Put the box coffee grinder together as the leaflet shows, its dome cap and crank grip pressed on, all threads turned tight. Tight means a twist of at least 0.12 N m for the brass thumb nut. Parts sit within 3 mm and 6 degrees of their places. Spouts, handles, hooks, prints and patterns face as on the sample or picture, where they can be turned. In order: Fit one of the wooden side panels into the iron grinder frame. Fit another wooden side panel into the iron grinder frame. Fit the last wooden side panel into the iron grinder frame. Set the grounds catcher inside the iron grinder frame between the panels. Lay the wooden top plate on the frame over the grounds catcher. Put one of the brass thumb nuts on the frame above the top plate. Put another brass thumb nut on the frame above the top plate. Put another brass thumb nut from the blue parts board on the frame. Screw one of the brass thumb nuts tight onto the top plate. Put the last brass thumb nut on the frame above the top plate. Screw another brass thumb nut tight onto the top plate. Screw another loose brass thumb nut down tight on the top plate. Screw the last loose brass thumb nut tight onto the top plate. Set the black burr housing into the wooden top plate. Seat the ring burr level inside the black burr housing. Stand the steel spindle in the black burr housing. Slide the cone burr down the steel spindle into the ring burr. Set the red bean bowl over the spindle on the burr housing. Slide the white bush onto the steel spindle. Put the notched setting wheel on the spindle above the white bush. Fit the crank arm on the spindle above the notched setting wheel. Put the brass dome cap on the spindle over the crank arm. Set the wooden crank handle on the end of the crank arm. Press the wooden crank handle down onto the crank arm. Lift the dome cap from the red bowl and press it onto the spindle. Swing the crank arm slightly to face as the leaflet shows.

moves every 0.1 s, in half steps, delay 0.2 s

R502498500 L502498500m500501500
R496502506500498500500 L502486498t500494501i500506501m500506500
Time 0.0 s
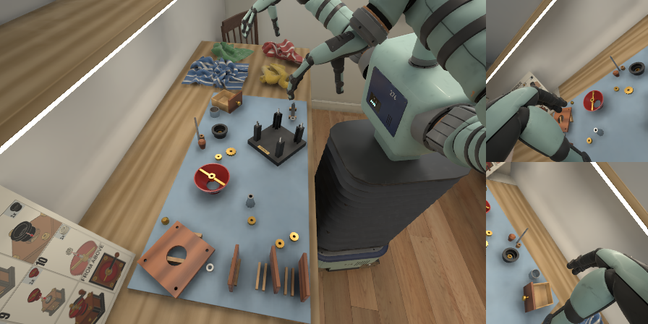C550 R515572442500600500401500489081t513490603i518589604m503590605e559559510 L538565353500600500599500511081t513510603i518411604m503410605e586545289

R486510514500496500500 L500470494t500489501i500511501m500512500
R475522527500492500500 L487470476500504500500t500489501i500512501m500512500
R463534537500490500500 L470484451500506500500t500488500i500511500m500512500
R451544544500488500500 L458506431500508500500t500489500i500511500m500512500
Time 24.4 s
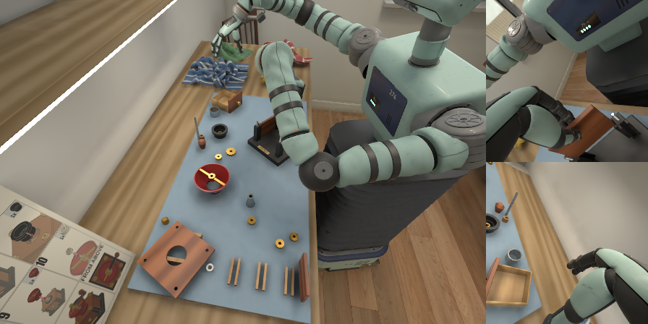C550 R487598468500600500406499465081t513490603i518589604m503590605e563581520 L540611405502600501429502429003t513468605i518453606m503452605e546605333

hold
hold
L504498496
hold
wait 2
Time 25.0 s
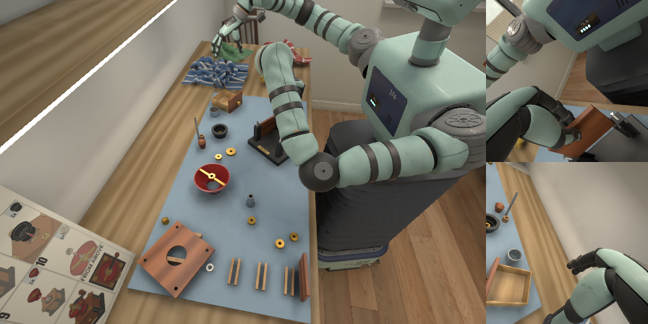C550 R487598468500600500406499465081t513490603i518589604m503590605e563581520 L540612405502600501429502429003t513468605i518453606m503452605e546605333

L502512498498500498500
L502526498498502496500
L502534498
L502536498e508534506
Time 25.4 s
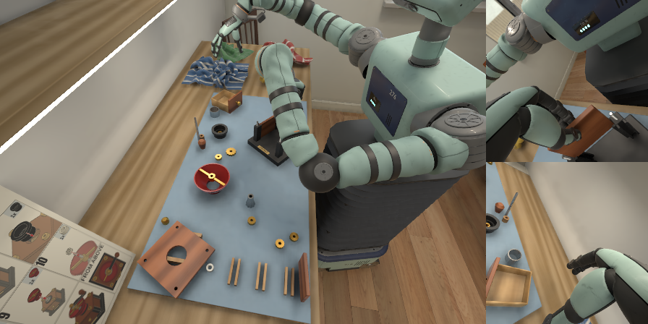C550 R487598468500600500406499465081t513490603i518589604m503590605e563581520 L540612404502600501429502429003t513468605i518453606m503452605e546606333

L502536498e508536506
L502536498e508532504
L502528498e508524504
L502518498
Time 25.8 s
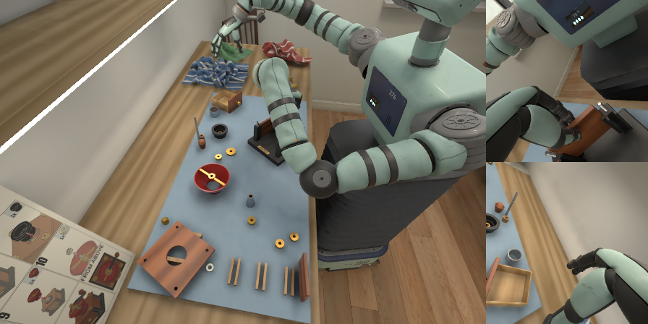C550 R487599468500600500406500465081t513490603i518589604m503590605e563581520 L540620404504600500429503430003t513468605i518453606m503452605e548612333

hold
L504500498498500500500
hold
hold
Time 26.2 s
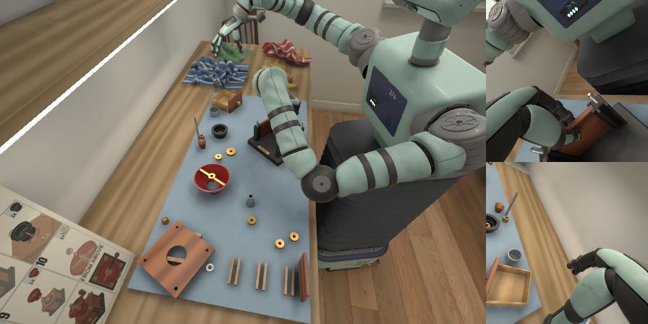C550 R487598468500600500406499465081t513490603i518589604m503590605e563581520 L540627404504600500429503430003t513468605i518453606m503452605e550616333

Lt502487495i500509496m500504498
Lt501496499i500503499m500501500
Lt500501500i500499500m500499500
Lt500501500i499499500m500499500
Lt500502500i499498500m500498500
Lt500502500i500498500m500497500
Lt500504500i500496500m500496500
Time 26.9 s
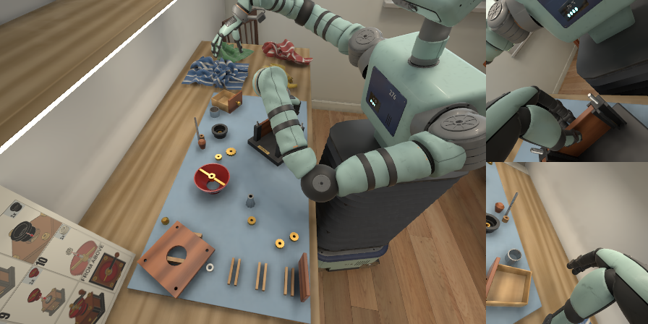C550 R487598468500600500406499465081t513490603i518589604m503590605e563581520 L540627404504600499429502430008t512471605i517451606m503450605e549616333

Lm500498500
Lt501502500
hold
L502494498t500501500i500499500m500499500
L502478498i500498500m500498500
L502460496500498500500i500499500m500499500
